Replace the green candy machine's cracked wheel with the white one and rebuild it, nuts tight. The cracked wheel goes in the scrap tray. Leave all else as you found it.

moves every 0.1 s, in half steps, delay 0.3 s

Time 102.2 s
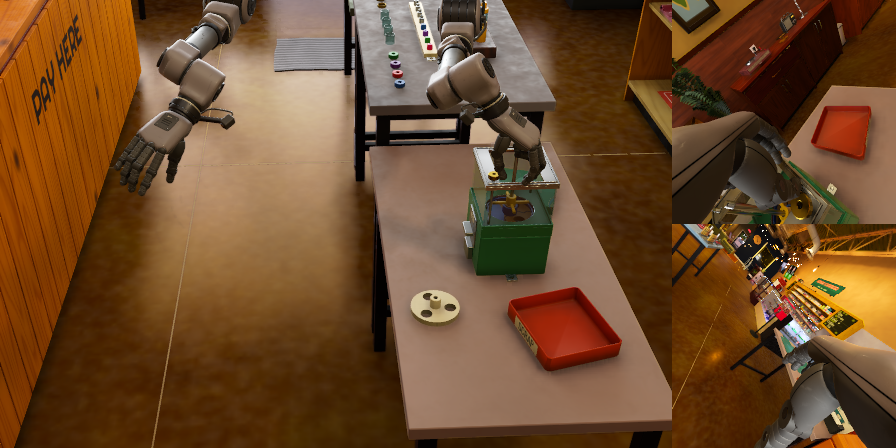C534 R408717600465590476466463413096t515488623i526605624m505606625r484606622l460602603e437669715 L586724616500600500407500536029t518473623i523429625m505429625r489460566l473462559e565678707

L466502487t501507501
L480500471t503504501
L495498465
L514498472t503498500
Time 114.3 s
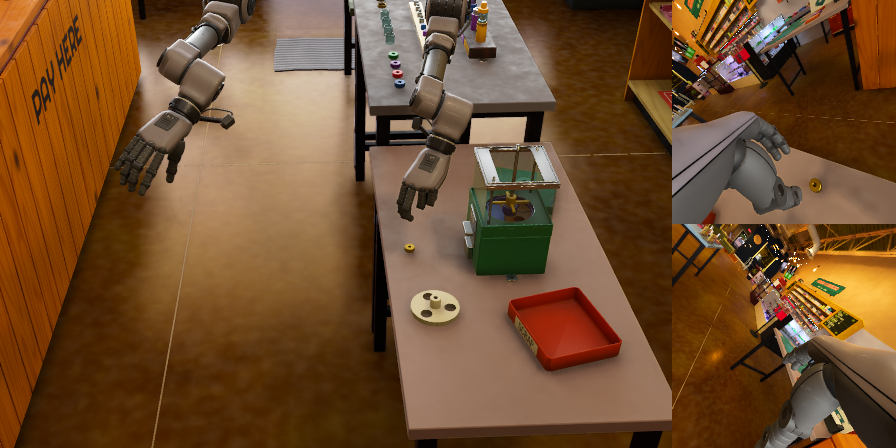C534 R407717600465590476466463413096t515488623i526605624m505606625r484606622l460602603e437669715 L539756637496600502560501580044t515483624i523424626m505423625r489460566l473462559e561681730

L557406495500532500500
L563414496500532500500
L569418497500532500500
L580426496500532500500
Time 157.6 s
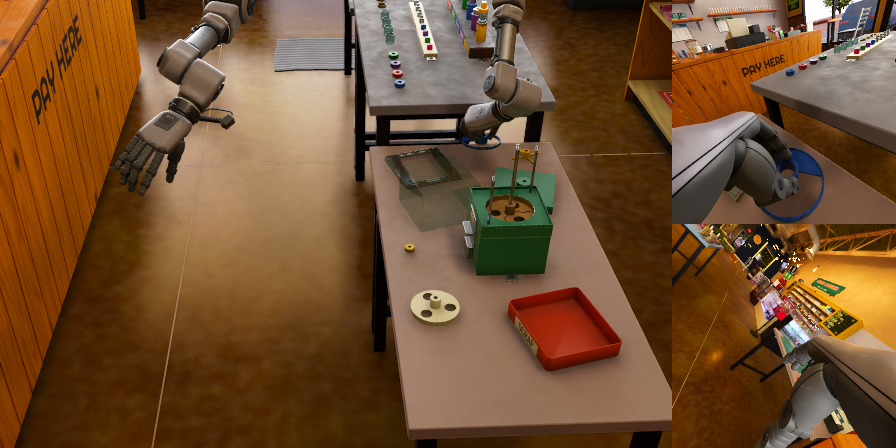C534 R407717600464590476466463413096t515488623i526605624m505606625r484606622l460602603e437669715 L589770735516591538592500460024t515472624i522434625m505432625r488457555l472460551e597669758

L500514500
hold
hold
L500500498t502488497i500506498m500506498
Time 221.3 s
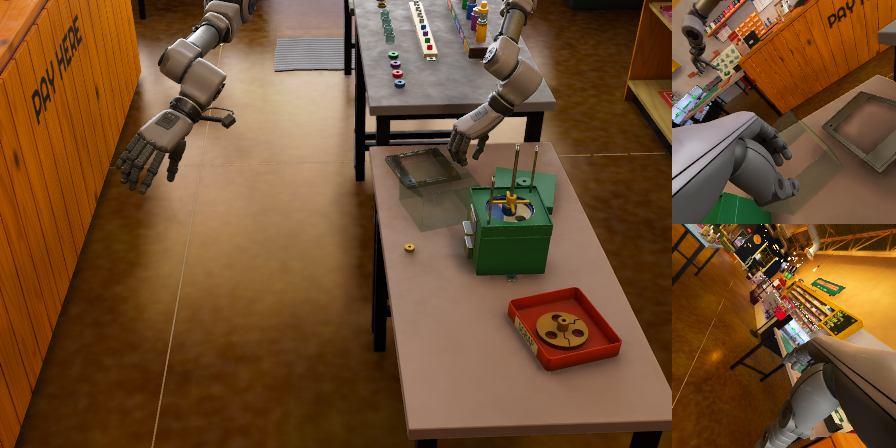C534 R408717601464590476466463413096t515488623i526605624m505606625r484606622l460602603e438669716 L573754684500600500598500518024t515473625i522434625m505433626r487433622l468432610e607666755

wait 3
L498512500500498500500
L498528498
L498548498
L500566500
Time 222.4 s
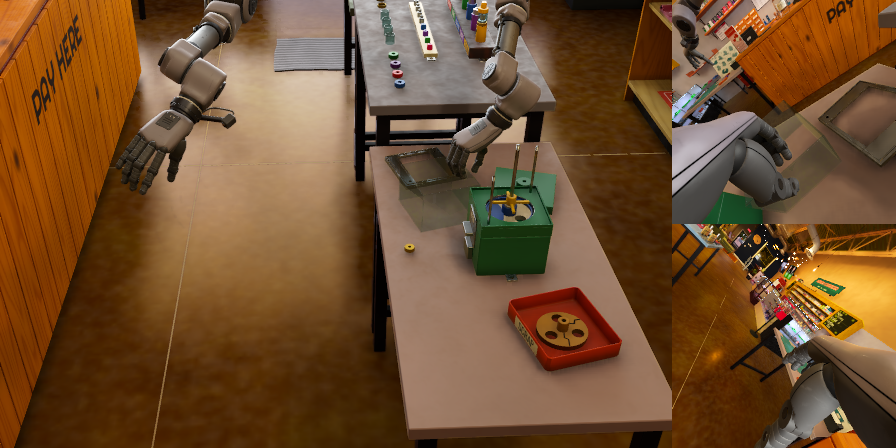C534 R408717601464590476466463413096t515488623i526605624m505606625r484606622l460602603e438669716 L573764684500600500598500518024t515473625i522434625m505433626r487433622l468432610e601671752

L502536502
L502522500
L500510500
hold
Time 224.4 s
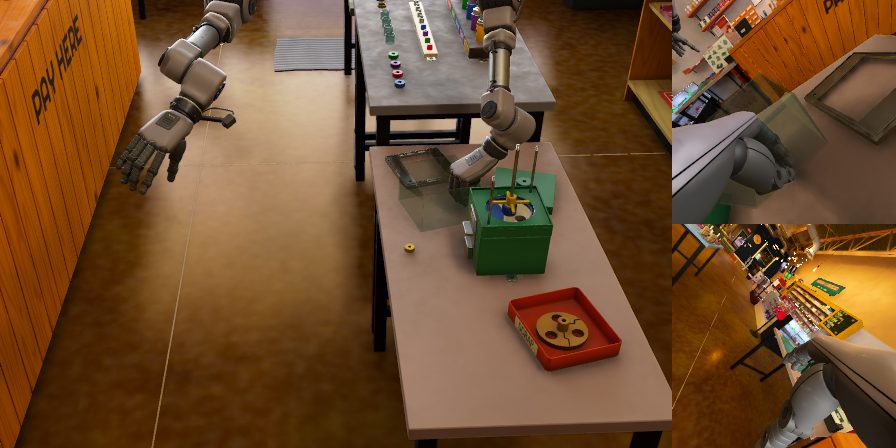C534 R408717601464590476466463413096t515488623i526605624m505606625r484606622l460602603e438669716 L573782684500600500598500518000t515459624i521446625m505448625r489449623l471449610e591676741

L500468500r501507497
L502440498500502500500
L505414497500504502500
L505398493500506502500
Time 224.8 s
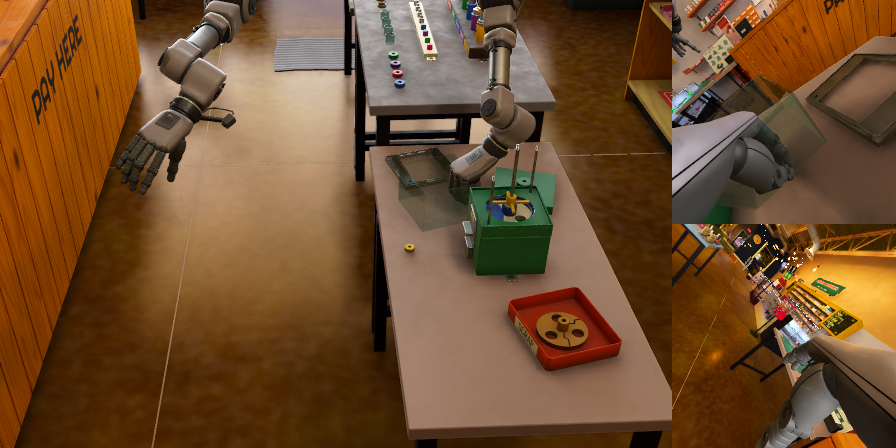C534 R408717601465590476466463413096t515488623i526605624m505606625r484606622l460602603e438669716 L573780684500600500598500518000t515458624i521446625m505448625r489450622l471450610e592676742

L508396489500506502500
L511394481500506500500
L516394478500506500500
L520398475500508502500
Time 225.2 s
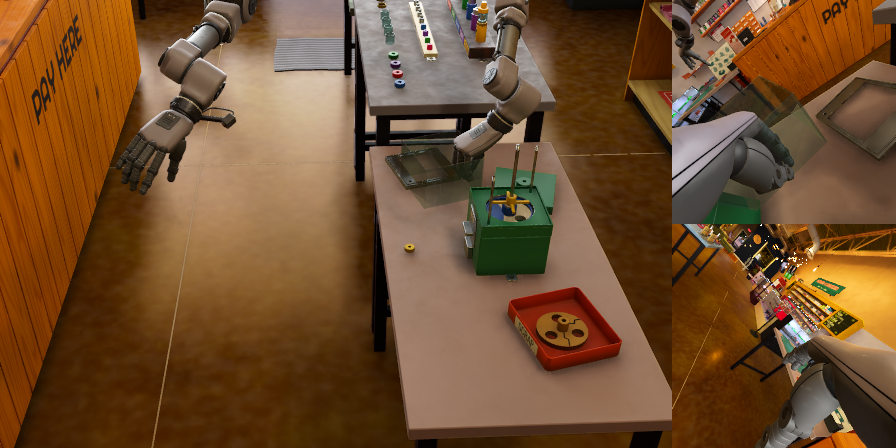C534 R408717601465590476466463413096t515488623i526605624m505606625r484606622l460602603e438669716 L574761683500600500599500515000t515458624i521446625m505448625r489450622l471450610e601671751

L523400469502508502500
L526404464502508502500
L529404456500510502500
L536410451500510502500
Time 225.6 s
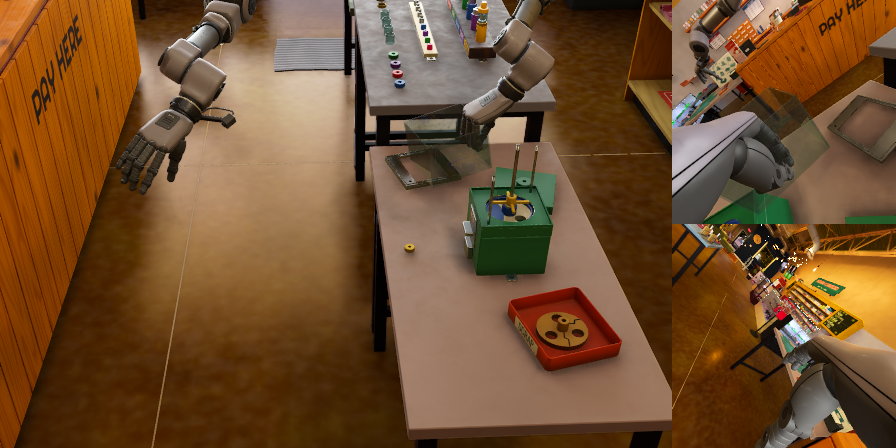C534 R408717601465590476466463413096t515488623i526605624m505606625r484606622l460602603e438669716 L577738678501600500600499510000t515458624i521445625m505448625r489450622l471450610e617660750

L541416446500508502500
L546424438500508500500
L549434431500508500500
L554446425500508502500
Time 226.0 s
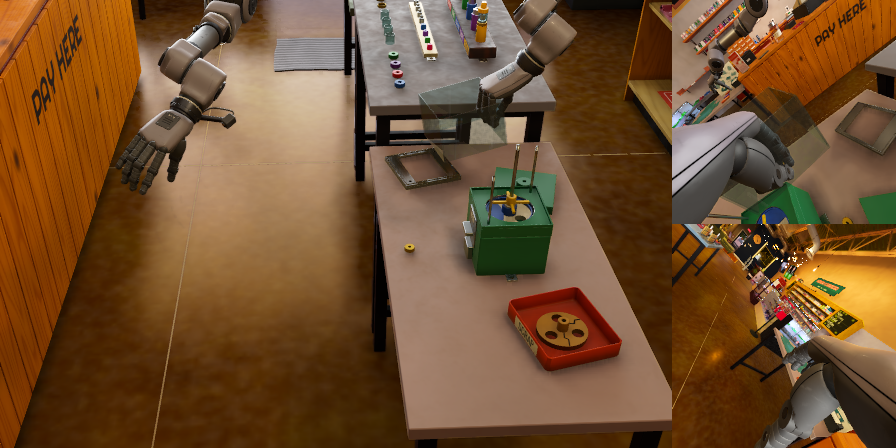C534 R408717601464590476466463413096t515488623i526605624m505606625r484606622l460602603e438669716 L584718669500600500600500503000t515458624i521445625m505448625r489450622l471450610e637640736

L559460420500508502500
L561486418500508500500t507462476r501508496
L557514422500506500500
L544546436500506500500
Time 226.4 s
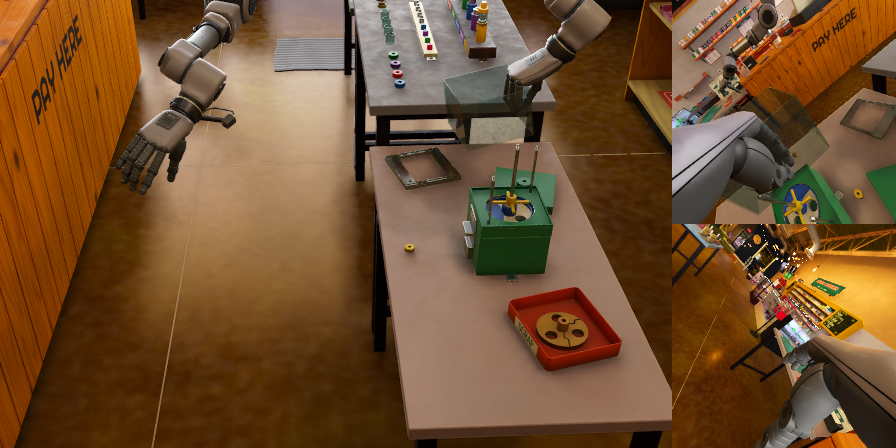C534 R408717601464590476466463413096t515488623i526605624m505606625r484606622l460602603e438669716 L596705653500600500600500497000t515458624i521445625m505448625r489450622l471450610e645622719

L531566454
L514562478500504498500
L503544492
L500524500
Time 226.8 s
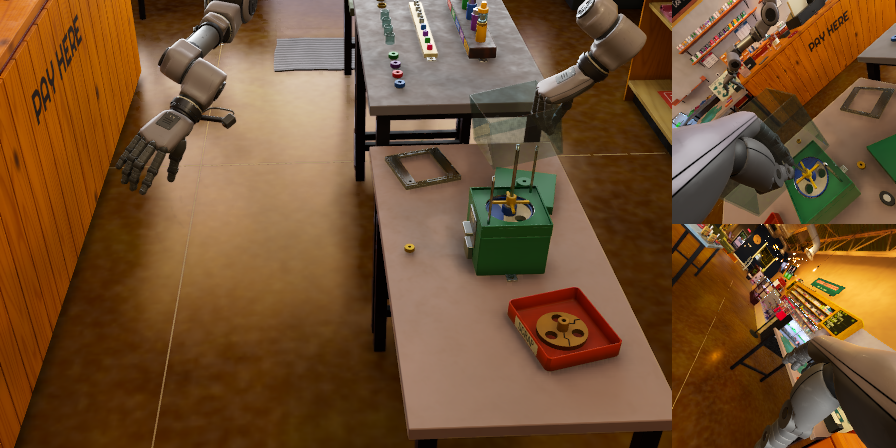C534 R408717601464590476466463413096t515488623i526605624m505606625r484606622l460602603e438669716 L607709638499600500600501492000t515457623i521445625m505448625r489451622l471450610e633642712

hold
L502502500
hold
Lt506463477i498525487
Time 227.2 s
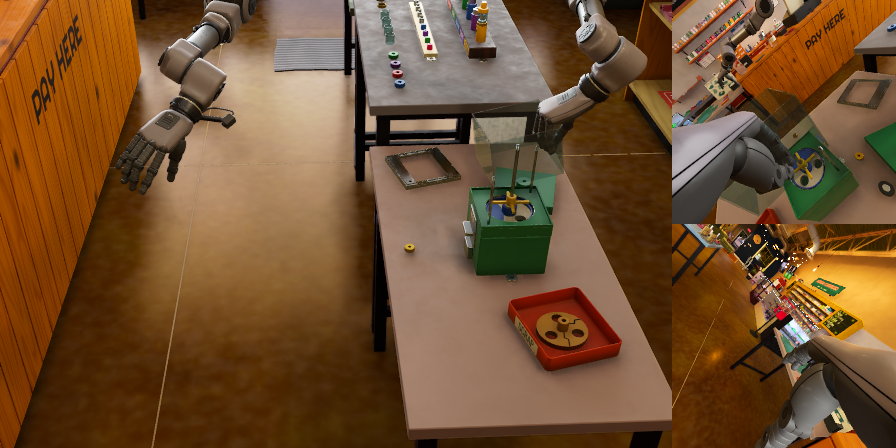C534 R408717601464590476466463413096t515488623i526605624m505606625r484606622l460602603e438669716 L608717636500600500600500491000t515457623i521445625m505448625r489451622l471450610e624651708

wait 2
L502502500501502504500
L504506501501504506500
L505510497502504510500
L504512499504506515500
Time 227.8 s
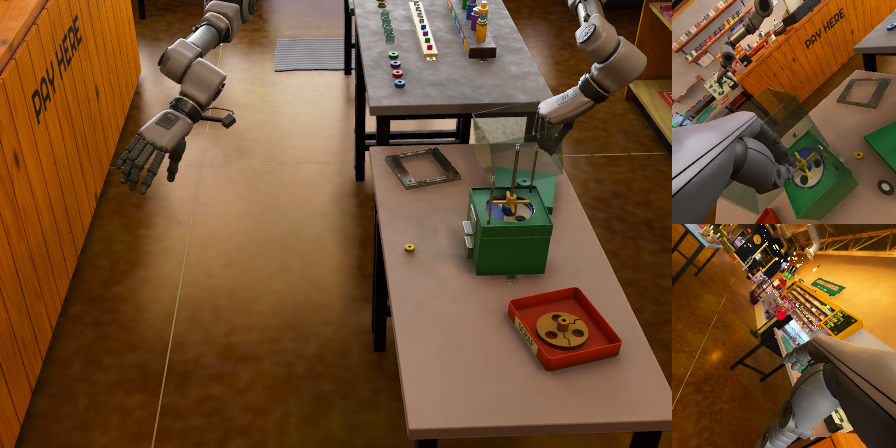C534 R408717601464590476466463413096t515488623i526605624m505606625r484606622l460602603e438669716 L608717636500600500600500490000t515457623i521445625m505448625r489451622l471450610e624652708

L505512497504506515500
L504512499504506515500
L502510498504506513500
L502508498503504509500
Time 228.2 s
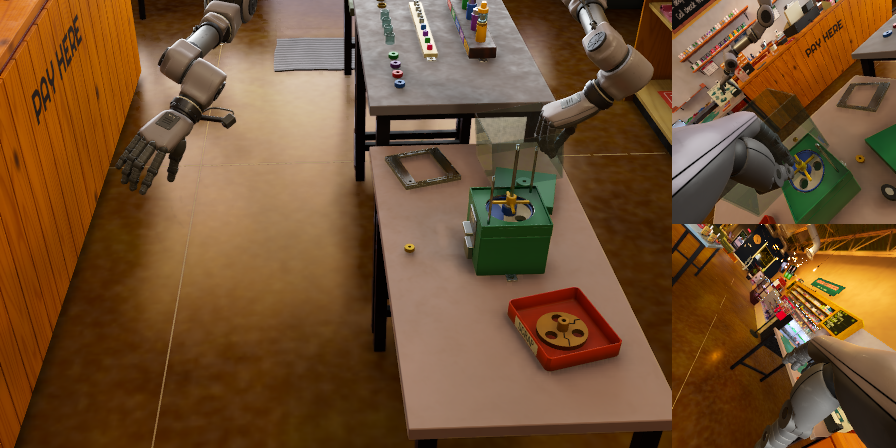C534 R408717601464590476466463413096t515488623i526605624m505606625r484606622l460602603e438669716 L608720636493600502599508487000t515457623i521445625m505448625r489451622l471450610e622653704

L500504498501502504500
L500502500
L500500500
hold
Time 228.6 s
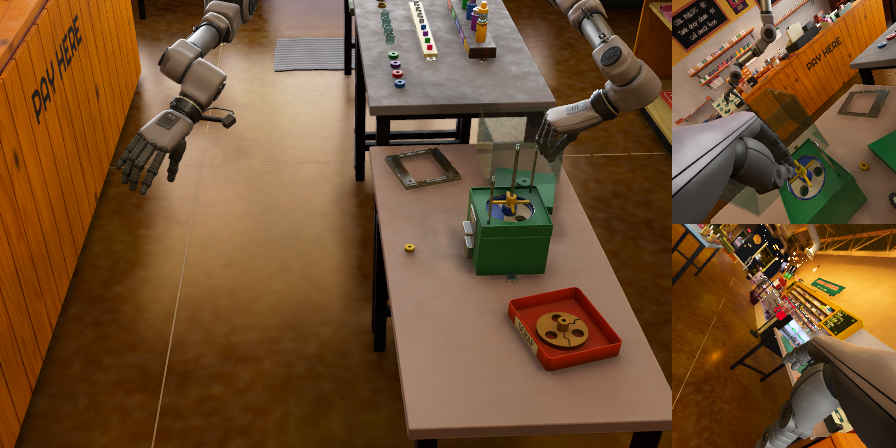C534 R408717601464590476466463413096t515488623i526605624m505606625r484606622l460602603e438669716 L609722635483598505597517483000t515457623i521445625m505448625r489451622l471450610e617654698

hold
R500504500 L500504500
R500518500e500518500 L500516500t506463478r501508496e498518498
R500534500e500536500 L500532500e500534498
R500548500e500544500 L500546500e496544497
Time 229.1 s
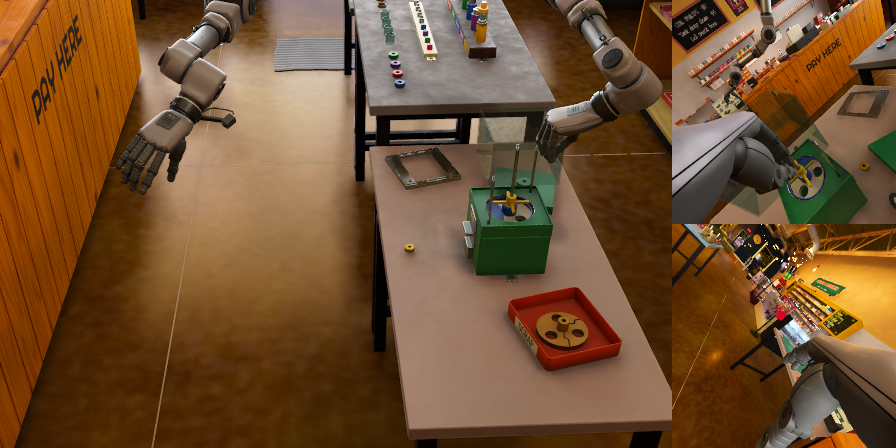C534 R408717601465590476466463413096t515488623i526605624m505606625r484606622l460602603e438669716 L609722635483598506597518483000t515457623i521445625m505448625r489451622l471450610e617654697

R500550500e500542498 L500550500e493544495
R500544500e500540500 L500546500e496542497
R500542500e500540500 L500540500e500540500
R500532500e500540502 L502530500e506538503
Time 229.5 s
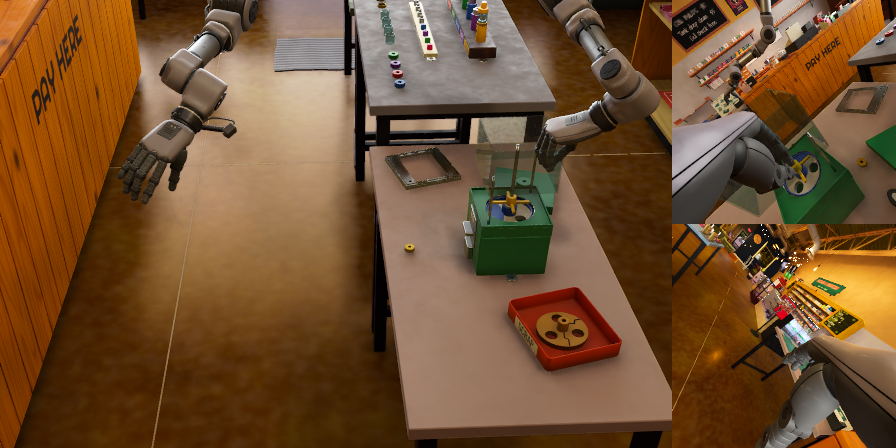C534 R408724601465590476466463413096t515488623i526605624m505606625r484606622l460602603e438675716 L609729635483598506597518483000t515457624i521445625m505448625r489451622l471450610e616660696

Re500530502 Le509526505
R500502500
hold
hold
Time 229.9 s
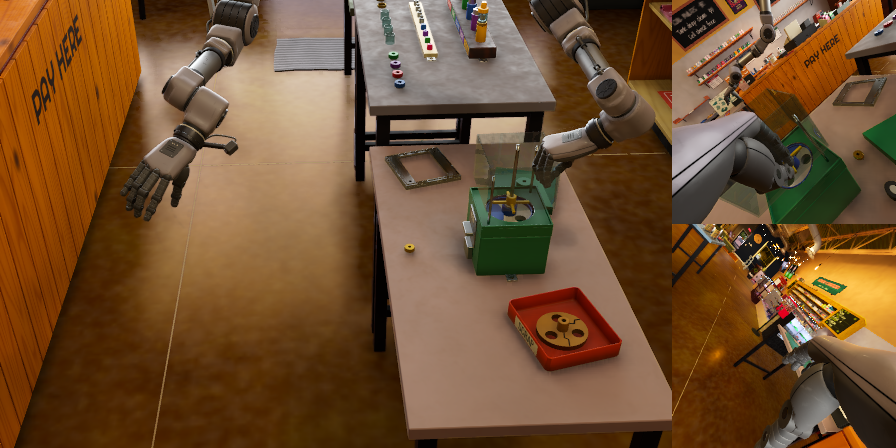C534 R408734601464590476466463413096t515488623i526605624m505606625r484606622l460602603e438686716 L609739635483598506597517483000t515457624i521445625m505448625r489451622l471450610e617670697

hold
L498508500500502502500
L496514499497502504500
L496518499497502506500
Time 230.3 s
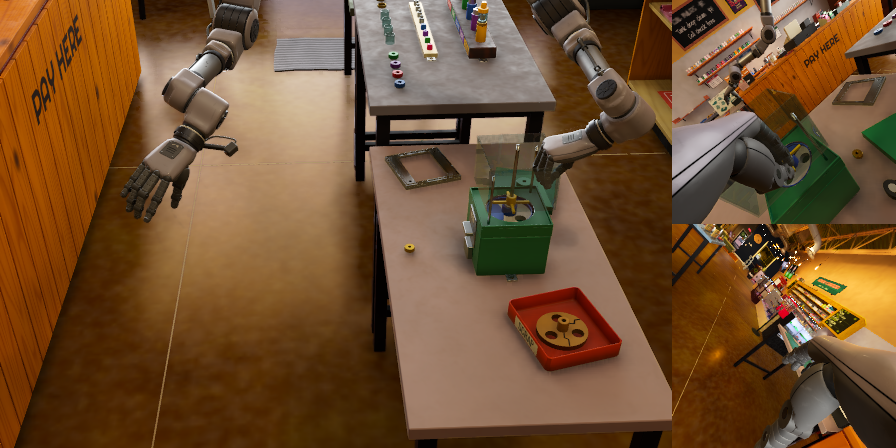C534 R408734601464590476466463413096t515488623i526605624m505606625r484606622l460602603e438686716 L609738635483598506597517483000t515457624i521445625m505448625r489451622l471450610e617670697

L500522500495502507500t505464479i498525486m500510495r501508495
L498520498
L498516498497500504500
L498508500
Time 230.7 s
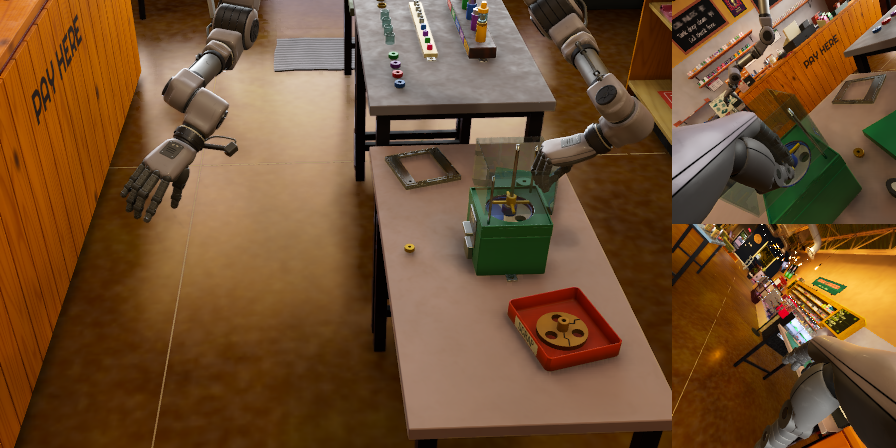C534 R408734601464590476466463413096t515488623i526605624m505606625r484606622l460602603e438686716 L608741635481598505596520482000t515457624i521445625m505448625r489451622l471450610e615670695

hold
hold
hold
hold
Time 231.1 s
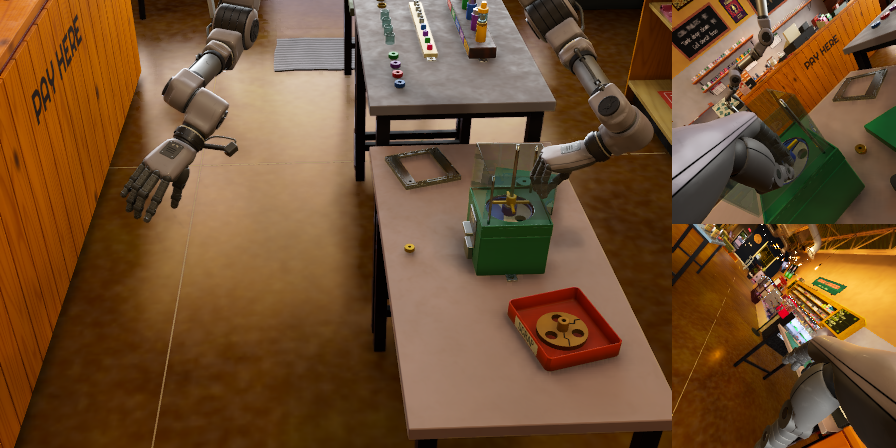C534 R408734601464590476466463413096t515488623i526605624m505606625r484606622l460602603e438686716 L607745635478598502596522481000t515458624i521445625m505448625r489451621l471450610e613671693

R500496500 L500494500
R500484500e500484500 L500482500e499482496
R500466500e500464500 L500466498e497464493
R500452498e500456500 L500454498e500454498
R500448498e500456500 L500448500500500502500e505454505
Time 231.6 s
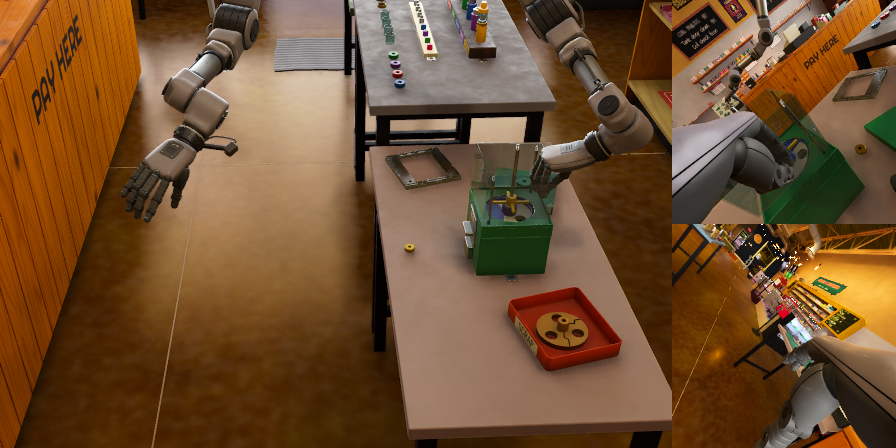C534 R408733601464590476466463413096t515488623i526605624m505606625r484606622l460602603e438686716 L608744635478598502596522481000t515458624i521445625m505448625r489451621l471450610e613671693

R502454502e500458502 L500450502e505456505
R500458500e500460500 L500456500e500458500
R500470500e500458498 L500470500e493462493
R500486500e500472498 L500486500e489476490
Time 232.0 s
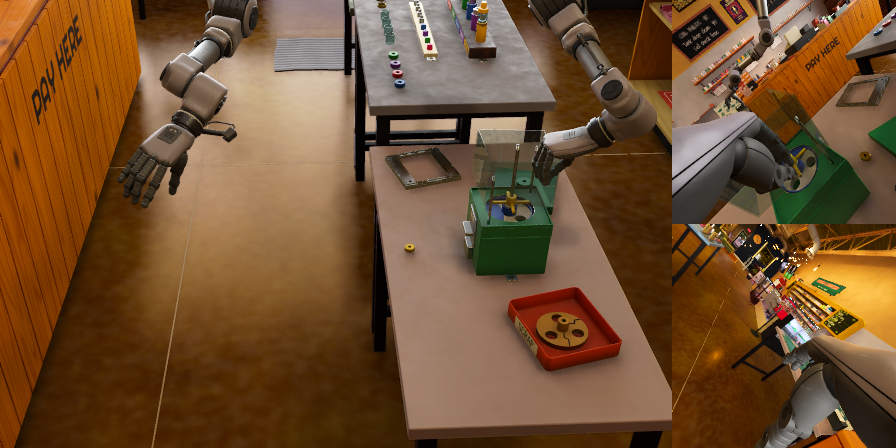C534 R408724601464590476466463413096t515488623i526605624m505606625r484606622l460602603e437677716 L608735635478597502596522481000t515458624i521445625m505448625r489451621l471450610e613662694

hold
hold
hold
hold
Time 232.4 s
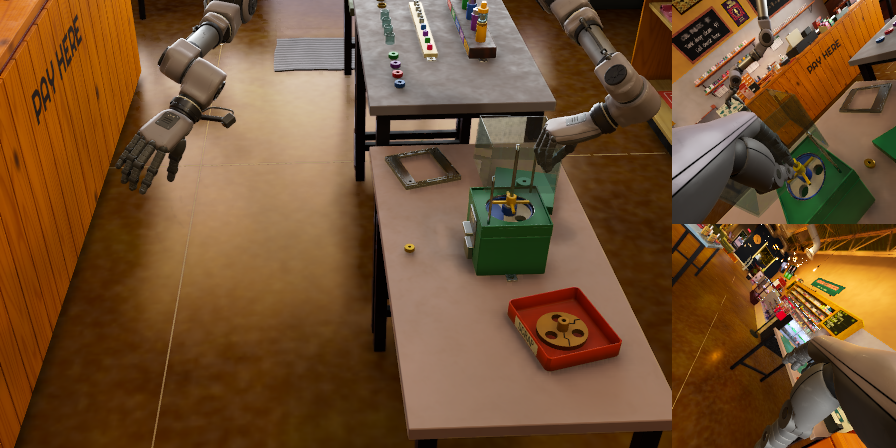C534 R408717601464590476466463413096t515488623i526605624m505606625r484606622l460602603e438669716 L608728635478597502596522481000t515458624i521445625m505448625r489451621l471450610e612654693

L500486500
L500470500500502498500
L502446498503502496500
L500426498505500497500
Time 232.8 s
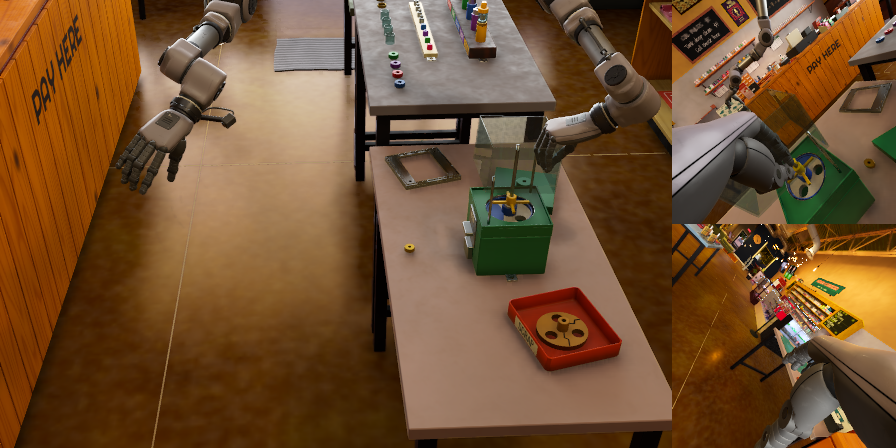C534 R408717601465590476466463413096t515488623i526605624m505606625r484606622l460602603e438669716 L608728635478597502596522481000t515458624i521445625m505448625r489451621l471450610e612654693

L502414498505500497500
L502418502507502497500
L500438500
L500464500
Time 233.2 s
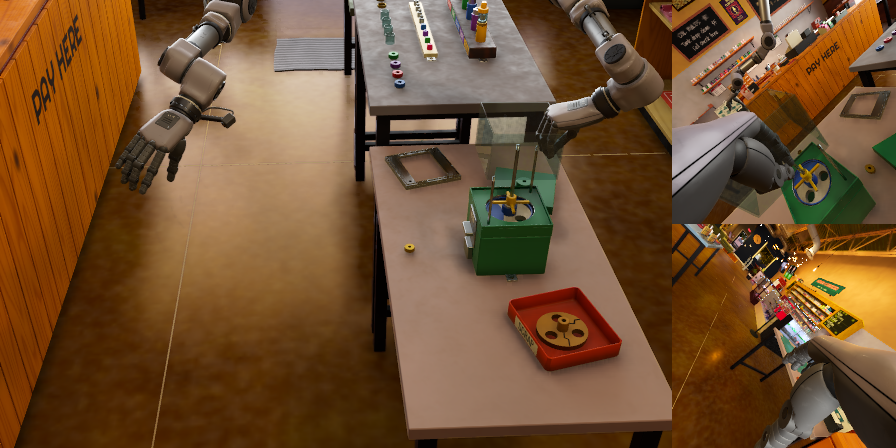C534 R408717601465590476466463413096t515488623i526605624m505606625r484606622l460602603e438669716 L608717635480598504596520480000t515458624i521445625m505448625r489451621l471450610e619652698

L500484500
L502494500500500500500
hold
L500500500
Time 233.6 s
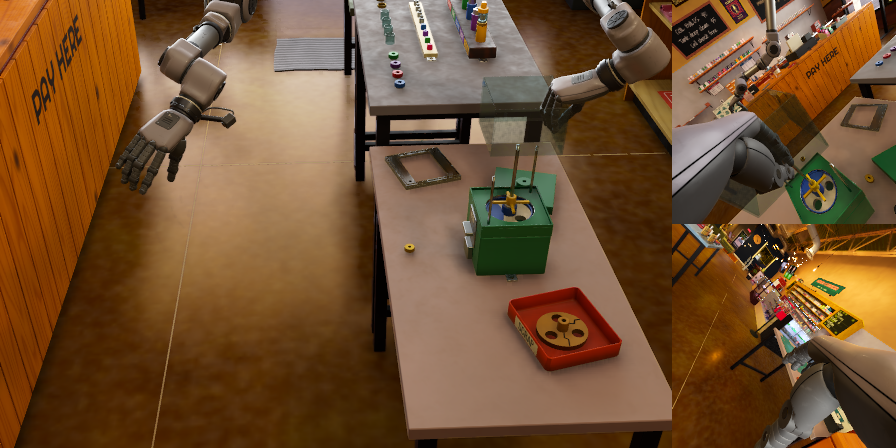C534 R408717601465590476466463413096t515488623i526605624m505606625r484606622l460602603e438669716 L608704635483598507596519480000t515458624i521445625m505448625r489451621l471450610e626646701

hold
L500508500
L500518500
L500538500500498502500
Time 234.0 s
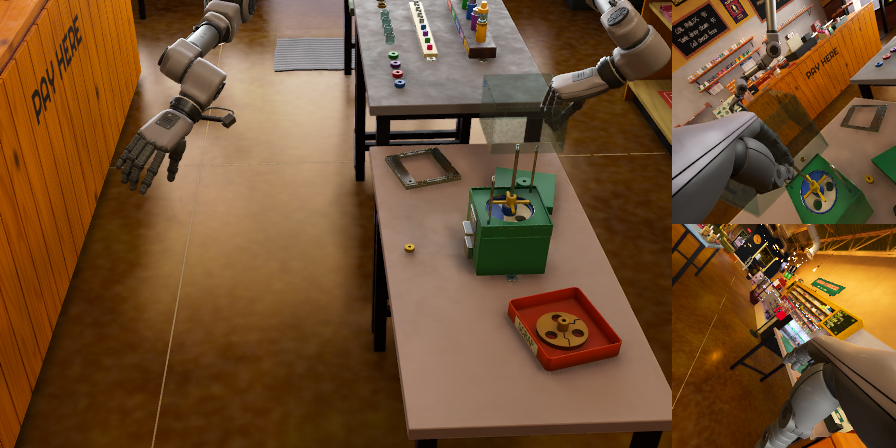C534 R408717601464590476466463413096t515488623i526605624m505606625r484606622l460602603e438669716 L608703635483598507596518480000t515458624i521445625m505448625r489451621l471450610e626646701

L500552500500496502500
L498546502t505465480i498526486r501509495
L500532500
hold
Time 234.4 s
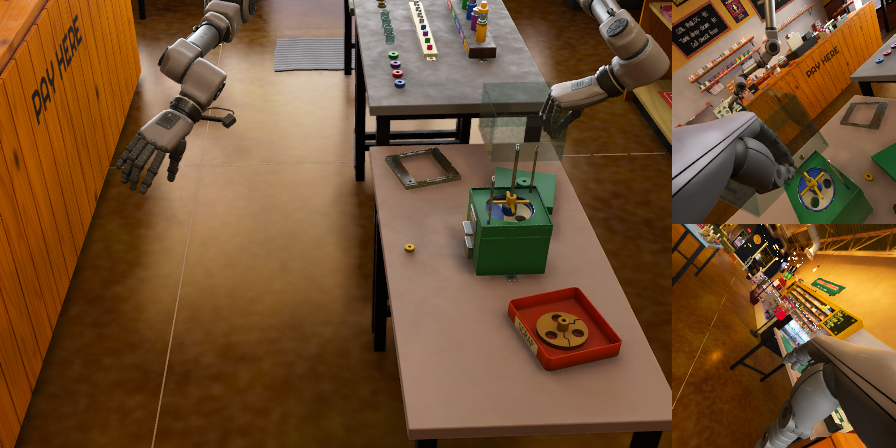C534 R408717601464590476466463413096t515488623i526605624m505606625r484606622l460602603e438669716 L608710635482598507596519481000t515458624i521445625m505448625r489451621l471450610e624648700

L500502500
hold
hold
hold
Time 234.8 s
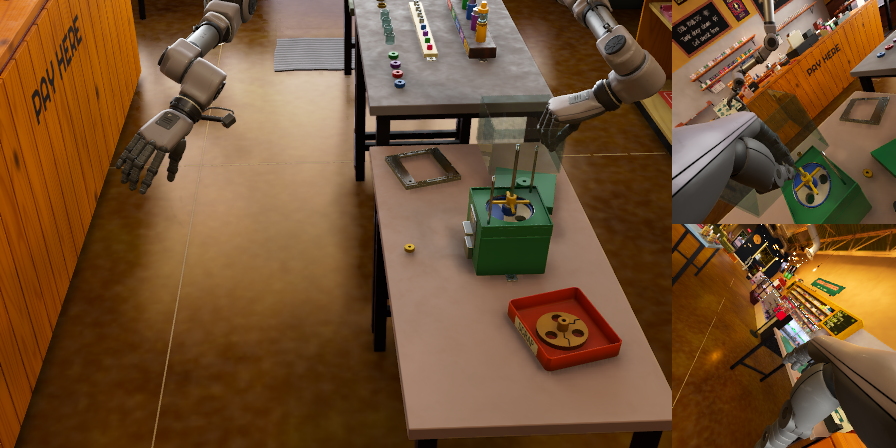C534 R408717601464590476466463413096t515488623i526605624m505606625r484606622l460602603e438669716 L608715635482598507596519482000t515458624i521445625m505448625r489452621l471450610e620651698

R500504498 L500504500
R500516500e500518500 L500518500e500518500
R500534500e500536500 L500534500e500536500
R500548502e500544500 L500546500e498544498
R500550500e500542498 L500550500e494544497
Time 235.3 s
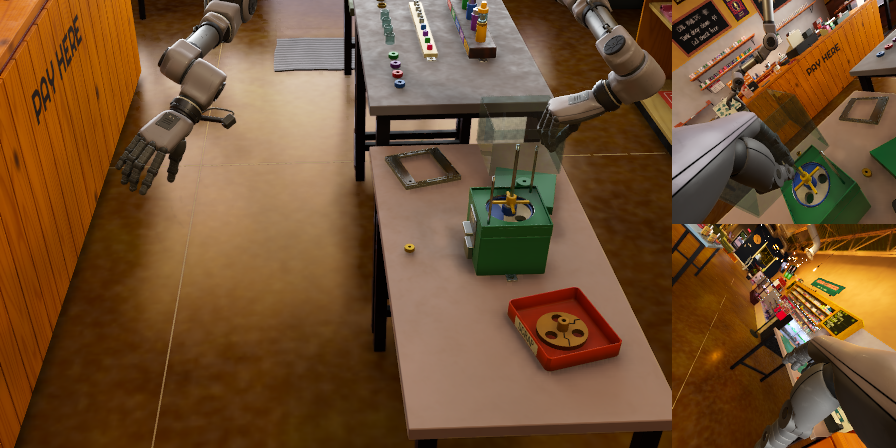C534 R408718601465590476466463413096t515488623i526605624m505606625r484606622l460602603e438669716 L608716635482598507596519482000t515458624i521445625m505448625r489452621l471450610e620651698

R500546498e500540498 L500544498500500500500e496542497
R500542500e500540500 L500538500e500540500
R500530500e500542502 L500530500e507536505
R500516500e499530504 L500516500e507524505
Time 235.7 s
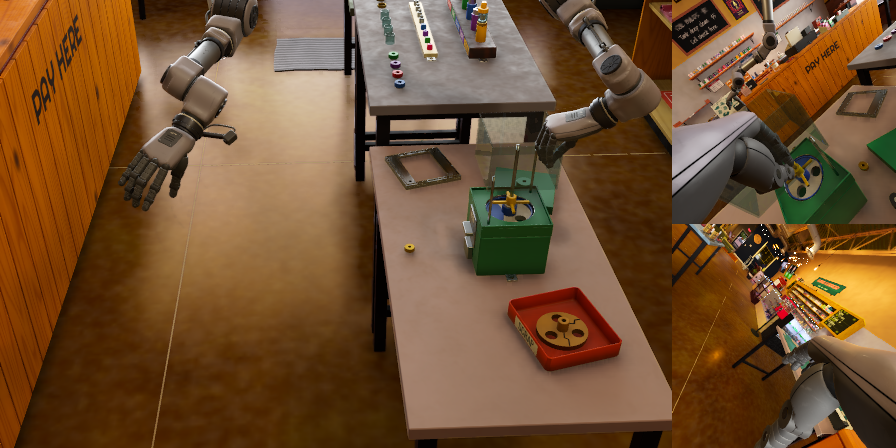C534 R408728601464590476466463413096t515488623i526605624m505606625r484606622l460602603e438677716 L608727635482598507596519482000t515458624i521445625m505448625r489452621l471450610e619660698

hold
R500498498
hold
hold
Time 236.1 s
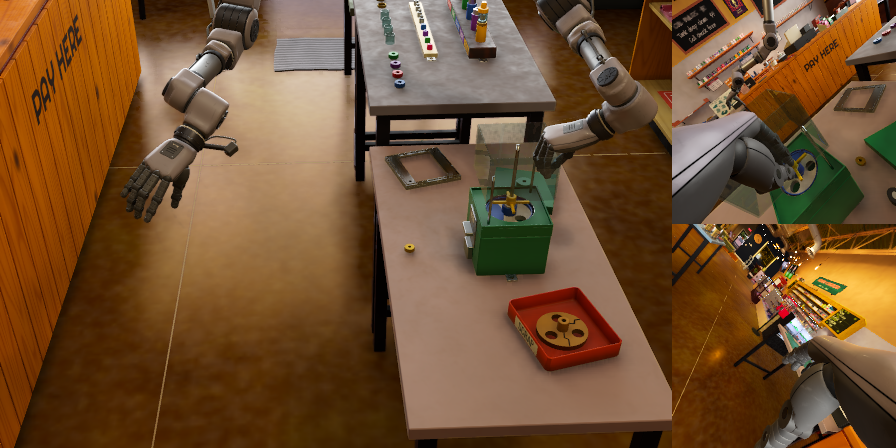C534 R408734601464590476466463413096t515488623i526605624m505606625r484606622l460602603e438686716 L608732635482598507597519482000t515458624i521445625m505448625r489452621l471450610e620668698

L500512500500500502500
L500528500497500504500
L498544500495500507500
L498552500493500507500
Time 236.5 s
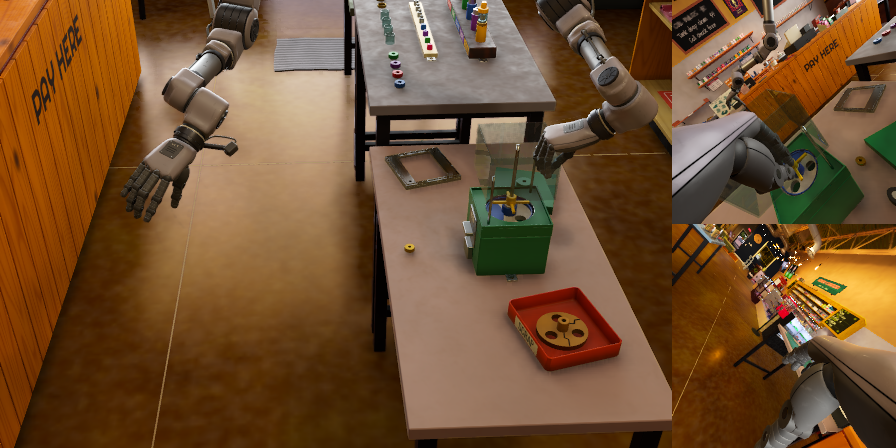C534 R408733601464590476466463413096t515488623i526605624m505606625r484606622l460602603e438685716 L608732635482598507597519482000t515458624i521445625m505448625r489452621l471450610e620668698

L498544498495502505500
L500528498
L500514498
hold
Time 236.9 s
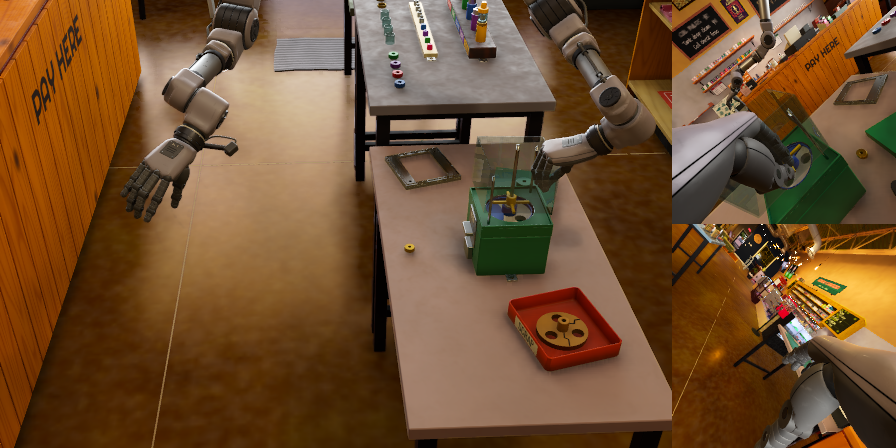C534 R408733601464590476466463413096t515488623i526605624m505606625r484606622l460602603e438685716 L608742635478597503596522481000t515458624i521445625m505448625r489452621l471450610e615670695

hold
L500498500
hold
Lt504465481
hold
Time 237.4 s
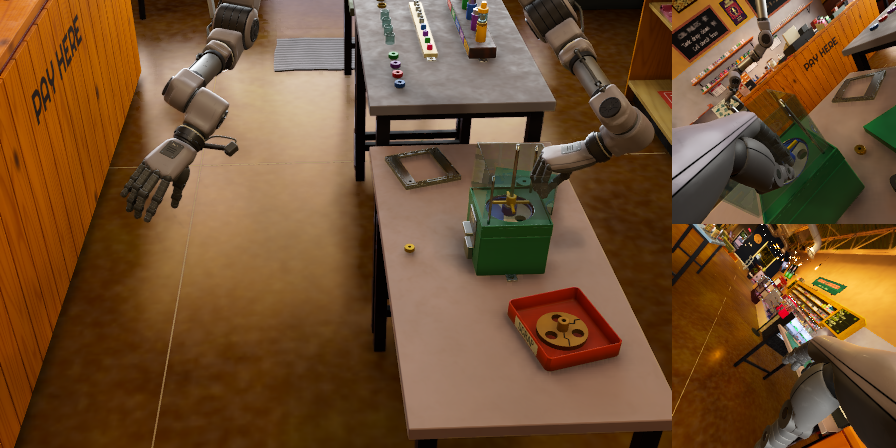C534 R408733601464590476466463413096t515488623i526605624m505606625r484606622l460602603e438685716 L608745635477597503595523480000t515458624i521445625m505448625r489452621l471450610e612670691

hold
L500502500498500500500
L500506500
L500510500498498502500
L500510500
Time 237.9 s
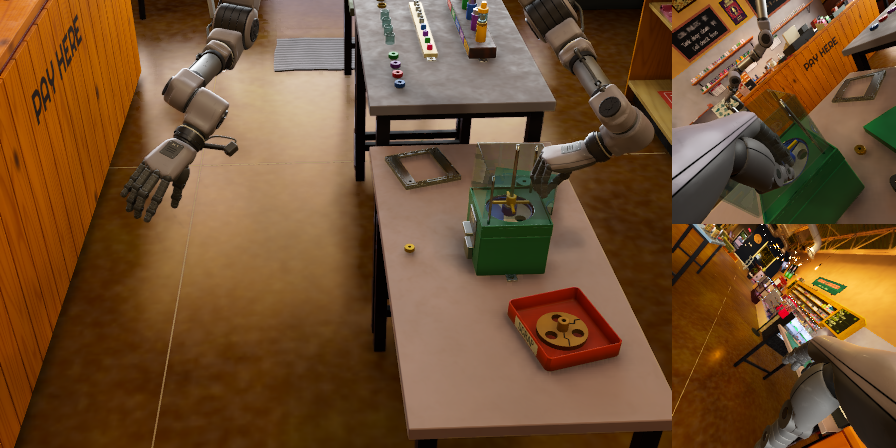C534 R408733601464590476466463413096t515488623i526605624m505606625r484606622l460602603e438685716 L608744635478597503595523480000t515458624i521445625m505448625r489452621l471450610e612670692

L505508505500500500500
L507504507
L505502505503500496500
L500504500505500495500
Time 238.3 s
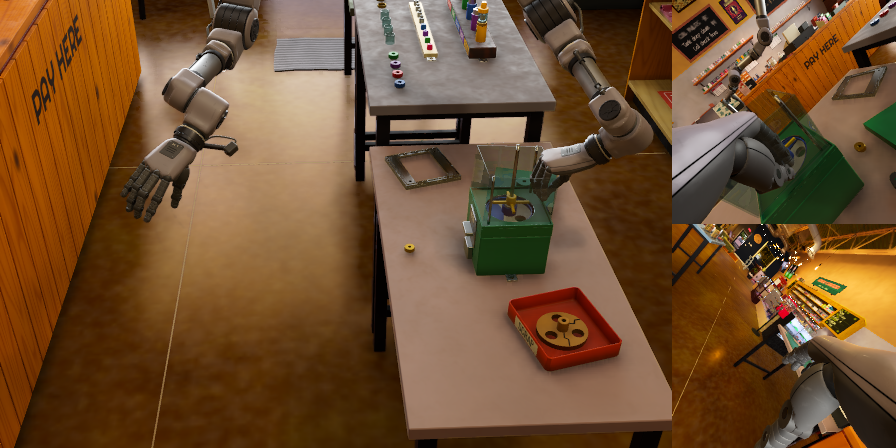C534 R408733601464590476466463413096t515488623i526605624m505606625r484606622l460602603e438685716 L608747635477597502595523481000t515458624i521445625m505448625r489452621l471450610e611671691

L496506497507500495500
L497506495507500495500
hold
hold
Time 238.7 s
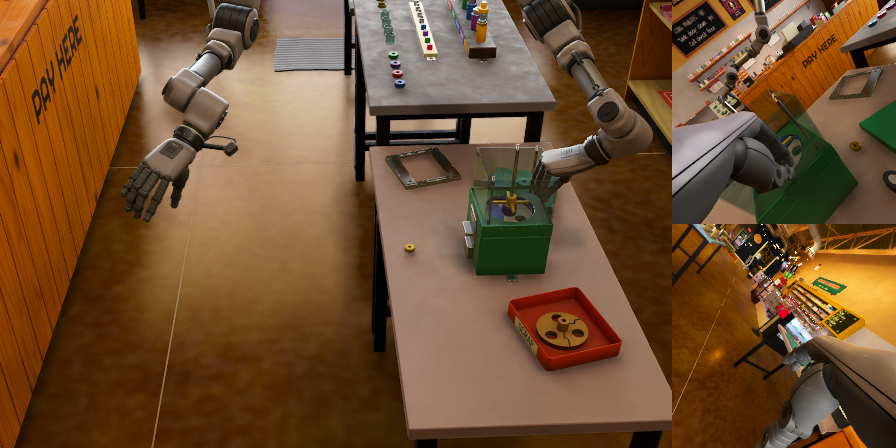C534 R408733601464590476466463413096t515488623i526605624m505606625r484606622l460602603e438685716 L608748636480598504596520481000t515458624i521445625m505448625r489452621l471450610e611671691

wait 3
Lt502481492i499514494m500505498r500504498
Lt500501500i500501500m500501500r500501500
Li500499500m500499500r500499500l500499500
hold
Lt500500499i500499499m500499499r500499499l500498500
